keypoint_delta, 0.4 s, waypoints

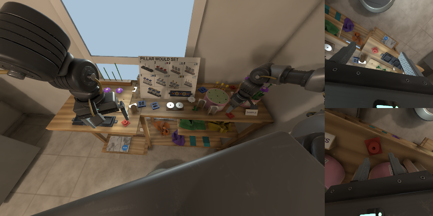R 461 591 420, 0 100 0, -86 0 -51, 48. L -197 360 203, 0 100 0, -96 0 -29, 110. Base. Head -17 54. Camera 651, 0 81 59, 100 0 0

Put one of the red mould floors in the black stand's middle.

R520517488501501500500501501 L502500500499499499499499499 B500500500
